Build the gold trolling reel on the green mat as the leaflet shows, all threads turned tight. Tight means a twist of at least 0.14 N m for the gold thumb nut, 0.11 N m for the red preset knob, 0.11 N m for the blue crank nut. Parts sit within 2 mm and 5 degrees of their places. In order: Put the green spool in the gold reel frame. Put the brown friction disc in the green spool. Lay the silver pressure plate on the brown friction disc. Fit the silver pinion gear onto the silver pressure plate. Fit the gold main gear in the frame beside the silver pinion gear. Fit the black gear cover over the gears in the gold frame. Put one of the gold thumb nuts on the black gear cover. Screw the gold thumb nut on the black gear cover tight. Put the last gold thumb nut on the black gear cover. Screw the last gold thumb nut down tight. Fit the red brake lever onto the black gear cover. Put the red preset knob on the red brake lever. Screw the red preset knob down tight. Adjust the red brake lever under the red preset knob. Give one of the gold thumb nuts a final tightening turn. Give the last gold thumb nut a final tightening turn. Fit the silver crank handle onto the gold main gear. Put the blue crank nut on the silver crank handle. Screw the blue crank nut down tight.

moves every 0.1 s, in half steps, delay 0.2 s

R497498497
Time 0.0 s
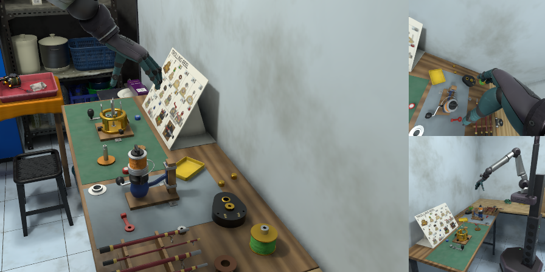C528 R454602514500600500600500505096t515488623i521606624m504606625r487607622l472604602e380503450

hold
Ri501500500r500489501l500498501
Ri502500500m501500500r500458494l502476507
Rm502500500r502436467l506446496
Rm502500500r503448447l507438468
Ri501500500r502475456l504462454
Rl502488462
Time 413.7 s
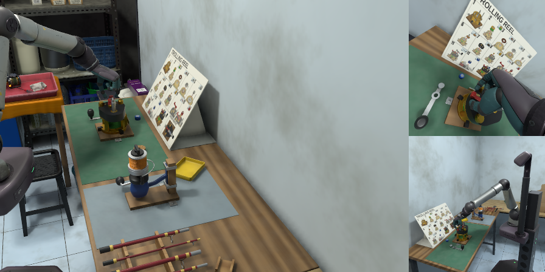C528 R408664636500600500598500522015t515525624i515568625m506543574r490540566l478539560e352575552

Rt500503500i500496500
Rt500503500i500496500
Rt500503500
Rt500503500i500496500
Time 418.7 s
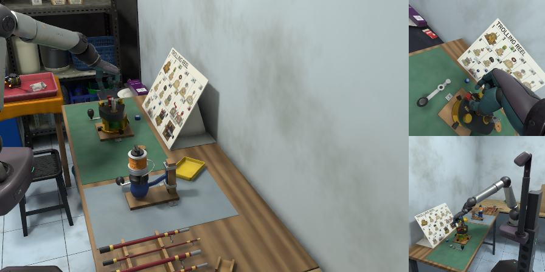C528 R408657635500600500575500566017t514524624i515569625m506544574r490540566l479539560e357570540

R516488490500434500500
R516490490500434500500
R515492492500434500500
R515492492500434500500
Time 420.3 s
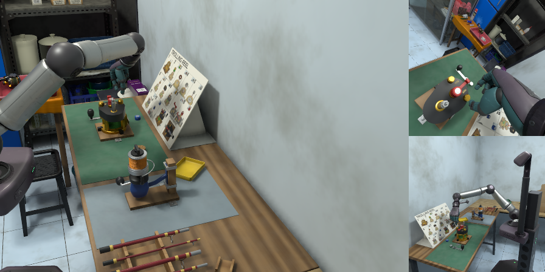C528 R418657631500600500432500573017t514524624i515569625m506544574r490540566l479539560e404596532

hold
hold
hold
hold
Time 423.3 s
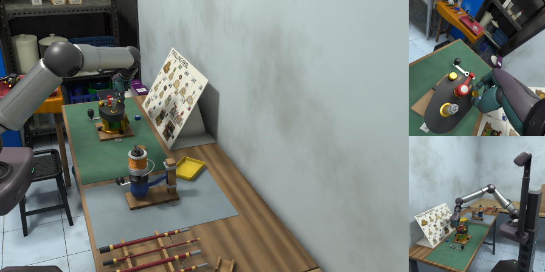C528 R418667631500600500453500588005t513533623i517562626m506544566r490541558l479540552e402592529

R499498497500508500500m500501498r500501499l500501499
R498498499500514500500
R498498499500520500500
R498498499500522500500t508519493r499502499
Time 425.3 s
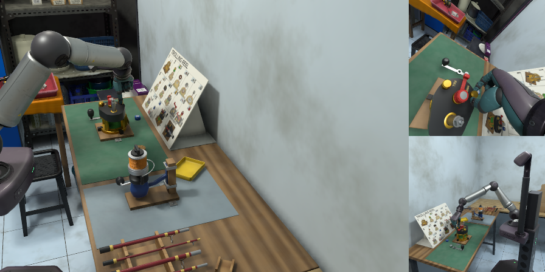C528 R418667631500600500482500598006t515532624i518560626m506545563r489543556l478542551e395585528

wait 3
Rt510521492
R496498499
hold
hold
R496498499500506500500
R498498499500510500500
R498498499500514500500
R496498499500514500500
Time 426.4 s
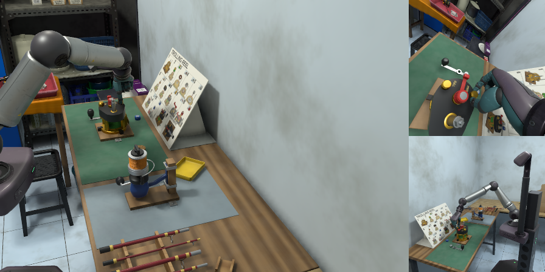C528 R418667631500600500484500599006t515531624i518560625m506545563r489543556l478542551e394585528

hold
hold
hold
hold
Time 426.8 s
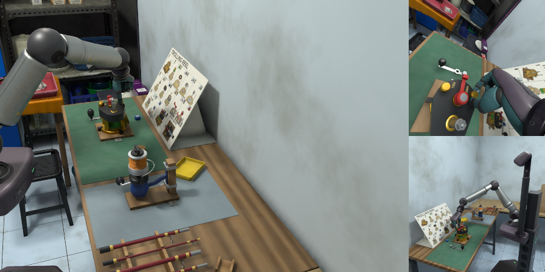C528 R418667631500600500490500599006t515531624i518560625m506545563r489543556l478542551e392583528

hold
R499498497500508500500
R499498497500514500500
hold
R499498497501508498500
hold
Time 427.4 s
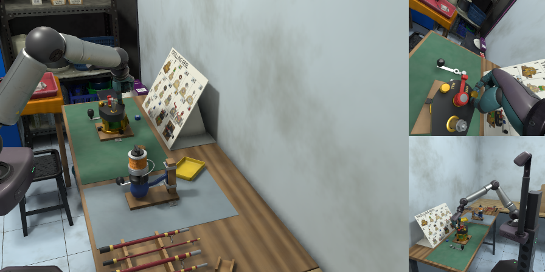C528 R418667631500600500495500600006t515531624i518560625m506545563r489543556l478542551e391582529

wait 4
R499498496
hold
hold
R499498497500508500500
R499498497500514500500
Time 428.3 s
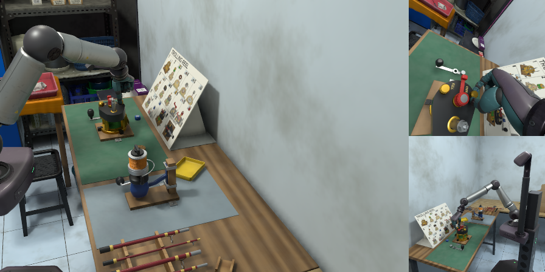C528 R419667631500600500496500600006t515532624i518560626m506545563r489543556l478542551e390582528

hold
hold
hold
R499498497500502500500
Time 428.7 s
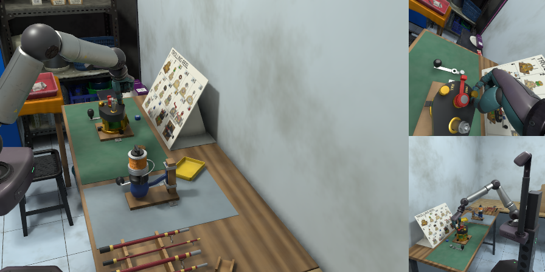C528 R419667631500600500502500600006t515532624i518560626m506545563r489543556l478542551e389581529

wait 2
R499498497500508500500
R500498500500514500500
R498498499500514500500
hold
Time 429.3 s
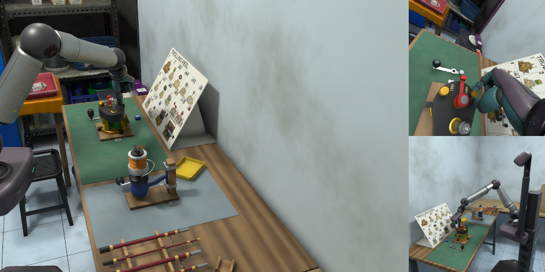C528 R419667631500600500505500600006t515532624i518560626m506545563r489543556l478542551e387580529

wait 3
Rt506511497i500490497
Rt500501500i500499500
Rt500498500i500502500
Rt501496500i500504500
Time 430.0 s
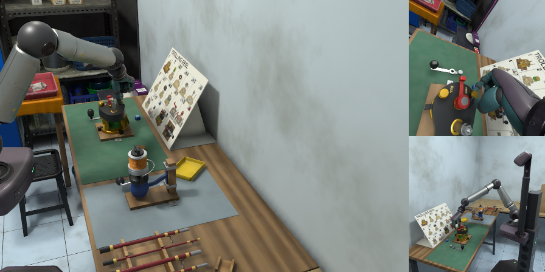C528 R419667631500600500508500600007t514530624i518561626m506545563r489543556l478542551e386579530

R499498497t501494500i499508500m500499503r500499502l500499501
Rt501493500i498508500m500499507r501496503l501497503
Rt501497500i498505500m500498507r500499505l501498505
Rm500499507r500499504
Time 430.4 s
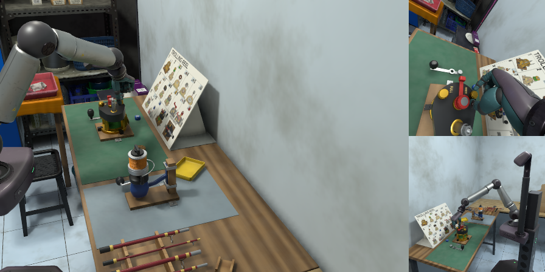C528 R419667631500600500509500600017t515525624i517568626m506544566r490542557l478540552e386579530

Rt500501500m500500505r500501505l500500502
Rr500499505l500501503
hold
Rm500500501r500500502
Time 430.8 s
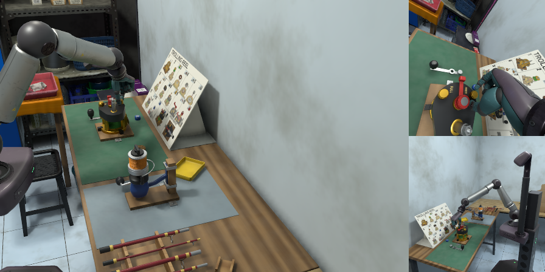C528 R419667631500600500509500600018t515524624i516570626m507543573r490541563l478539556e386579530

Rr500500501l500500501
hold
R499486497
R497464497l501499501
R482440492
R454424479
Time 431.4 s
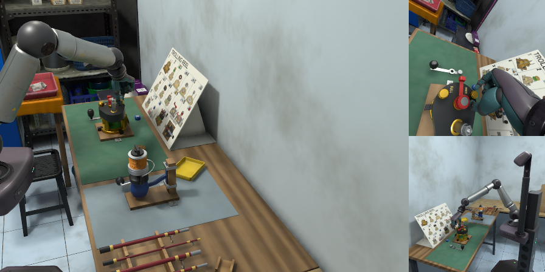C528 R419666631500600500509500600018t515524624i516570626m507543574r490540566l478540558e385579529

R424434468500502500500
R406464460
R413502464500504500500
R443530474
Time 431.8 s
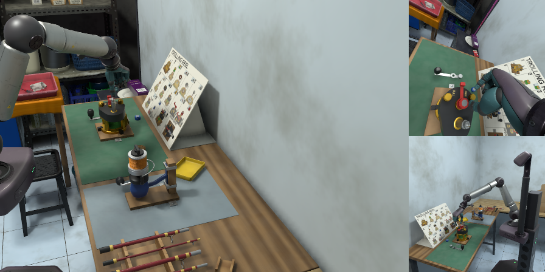C528 R410654628500600500510500600018t515524624i516570626m507543574r490540566l479539559e374572523

R474536488
R491524495
hold
hold
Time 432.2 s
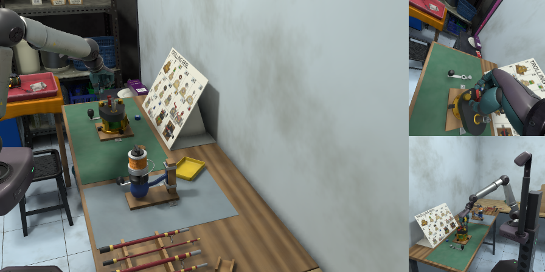C528 R401659624500600500511500599018t515524624i516570626m507543574r490540566l479539559e370570522

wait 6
R499498497
R499506497
R499524497
R499540497t500504500i499494499
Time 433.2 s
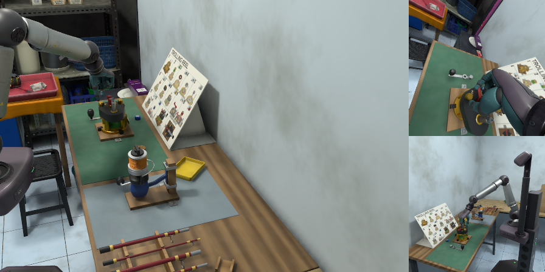C528 R401659624500600500511500599018t515524624i516570626m507543574r490540566l479539559e370570522

R499540497
R499530497t500504500i500495500
R499514497t500504500i500496500
Ri500496500
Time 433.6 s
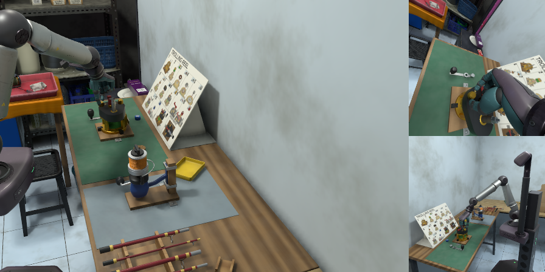C528 R401666624500600500511500599012t515527624i515565625m507543574r490540566l479539559e373571524

Rt500504500i500495500
R499500497498506499500t500504500i500501500
R499500497498520499500t500504500i500501500
R499500497501534498500t500505498i501491497
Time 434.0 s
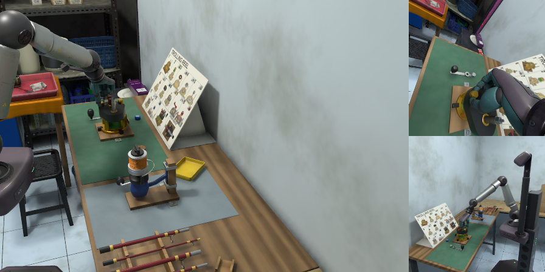C528 R401667624500600500511500599007t515531624i515563626m507543574r490540566l479539559e373572524

R497498497501544498500t501513496i503483495m500500497r500500497l500500498
R498496499501538498500t502519493i504477492
R499496497500524500500t503519493m500500497r500500497l501500497
Rt504520493m500500497r500500497
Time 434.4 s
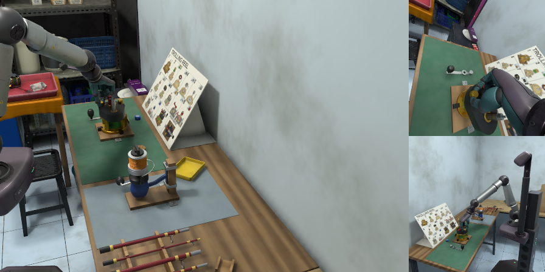C528 R401667624500600499531500595005t514532624i516562625m507543572r490540565l479539558e364569528

Rt505520493m500500497r500500497l501501498
Rm500500497r500500497l500500498
Rm500500497r500500497l500500498
Rt506520493m500500497l500500498
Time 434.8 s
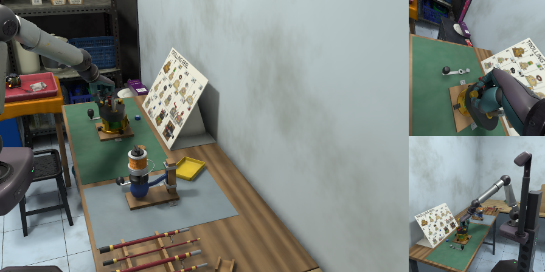C528 R401667624500600500538500593005t513533624i517561626m507544569r490540561l479540555e363569528

Rm500500497r500501497l500501498
hold
Rm500501498l500501498
R497498497500504500500
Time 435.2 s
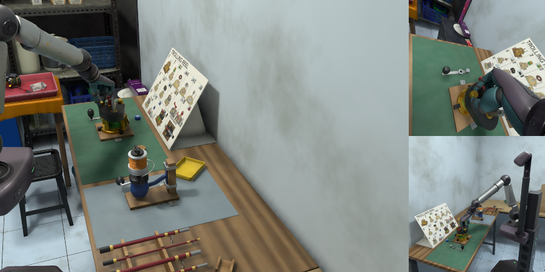C528 R401667624500600499538500593005t514533624i517561626m507544565r490540558l479540553e363569528

R499498497500512500500t506520493m500501498r499501499l500501499
R498498499500518500500
R498498499500522500500
R499496497501522498500t507520493r500502499
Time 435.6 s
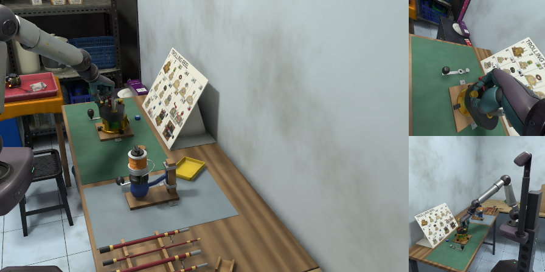C528 R401667624500600499541501591005t514532624i517561626m507545563r490541557l478541551e361568529

R499496497501522498500
R499496497501520498500
hold
Rt509521493
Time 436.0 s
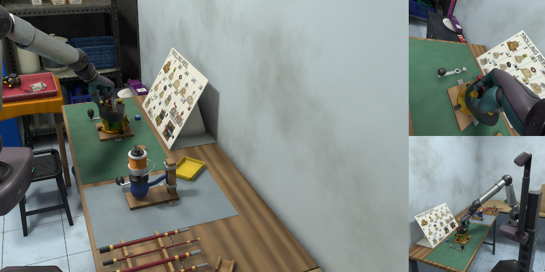C528 R401667624500600500553500585006t513532624i517561625m507545563r490543556l478541551e356568532

hold
hold
hold
hold
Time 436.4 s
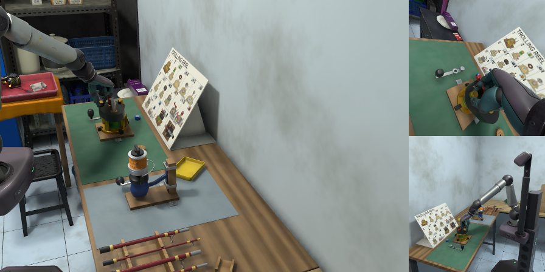C528 R401667624501600500556500583006t514532624i517561626m507545563r490543556l478541551e355568532

hold
hold
R498496499
Rt510521492i502480492
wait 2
R499496497500506500500
R499496497500512500500
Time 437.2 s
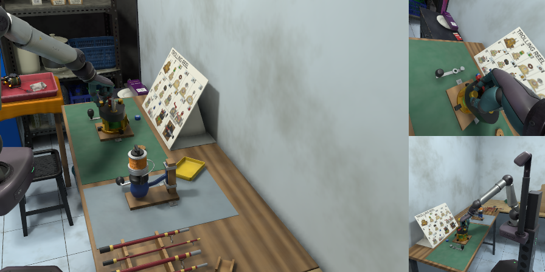C528 R401667624501600500556500583006t515532624i516560625m507545563r490543556l478541551e355568532

R499496497500518500500
R499496497500518500500
R499496497500518500500
R498496499500518500500
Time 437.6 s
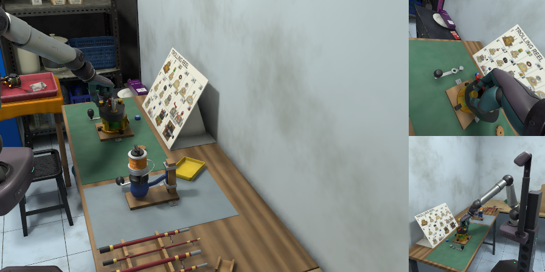C528 R401667624500600499562500579006t516532624i516561625m507545562r490543556l478541551e353568533

hold
hold
hold
R499496497
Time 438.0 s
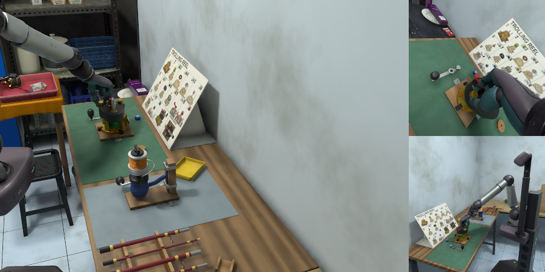C528 R401667624500600499568501573006t516532624i516560625m507545562r490543556l478541551e352568534

hold
hold
R499496497500510500500
R499496497500516500500
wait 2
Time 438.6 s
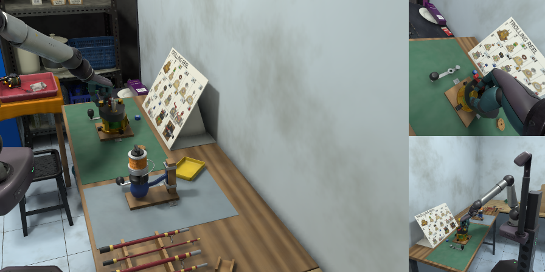C528 R401667624500600499571501570006t516532624i516561625m507545562r490543556l478541551e351568535

hold
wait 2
R499496497503506499500
R499496497503510499500
R499496497500512500500i503481493
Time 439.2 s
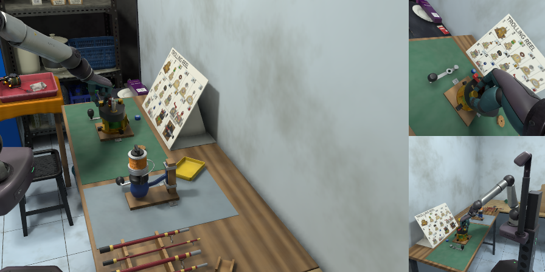C528 R401667624500600499573500568006t516532624i516561625m507545562r490543556l478541551e350568535

R499496497500512500500
R499496497500510500500
hold
hold
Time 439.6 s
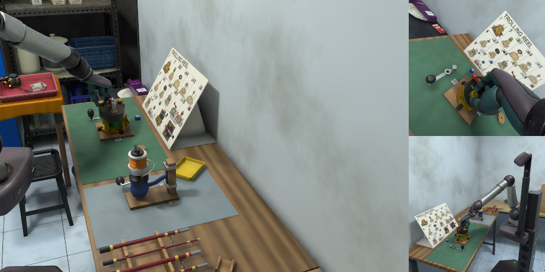C528 R401667624500600500577500563006t516532624i515561625m507545562r490543556l478541551e349568536

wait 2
Rt504511497i501490497
Rt499500500i500499500
Rt500498500i500502500
Rt501496500i500504500
Rt501493500i500508500m500500502r500499502l500499502
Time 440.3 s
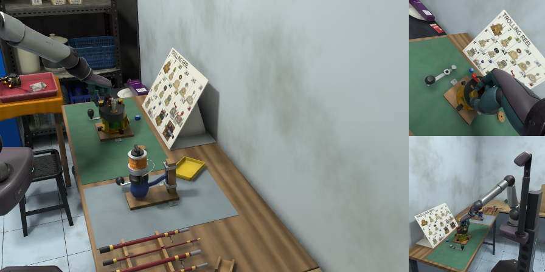C528 R401667624500600500578500562009t515530624i515562626m507545562r490543556l478541551e349568536

Rm500497504r500497503l500499504
Rt500497500i500504500m500499509r500499505l500499503
Rm500499508r500499503l501499505
Rm499501506r500500502
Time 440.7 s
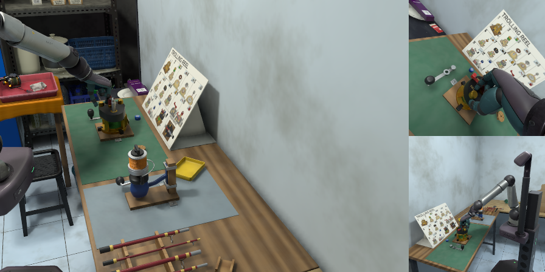C528 R401667624500600500578500562017t515524624i515570626m507543567r490541559l478540554e349568536

Rr500501504l501499504
Rm500500502r500501503l500500502
Rm500500502r500500503
Rl500500501
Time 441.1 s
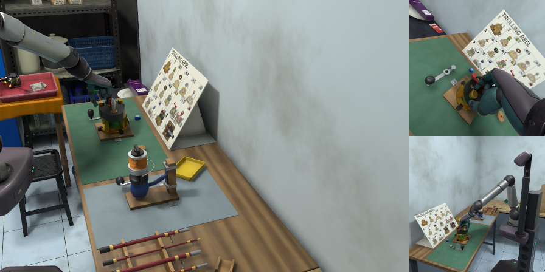C528 R401667624500600500578500562017t515524624i515570626m506543573r490542563l479539559e349568536

hold
Rr500499501
hold
Rr500499501
hold
R501500498
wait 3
R498478499
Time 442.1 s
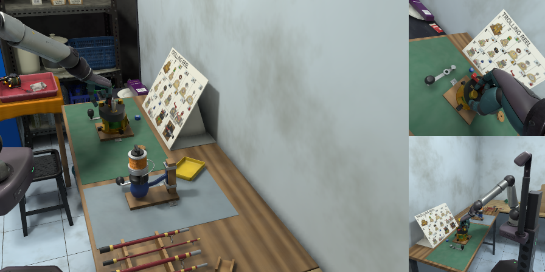C528 R401667624500600500578500562017t515524624i515570626m506543574r490540566l478539560e349568536

R494464505500502500500
R476472528500510500500
R455500555500518500500
R436532585500526500500
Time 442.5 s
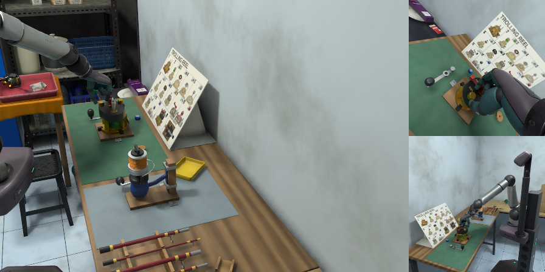C528 R400663625500600500579500561017t515524624i515570626m506543574r490540566l478539560e348568535

R428550597500530500500t500495500i500504500
R429556593501530498500
R438552577501526498500
R456546553501518498500
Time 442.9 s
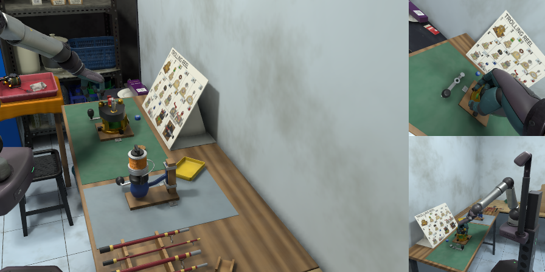C528 R388670641500600499589500546022t515521624i516573626m506543574r490540566l478539560e344574552

R476540530500512500500
R490526512
hold
hold
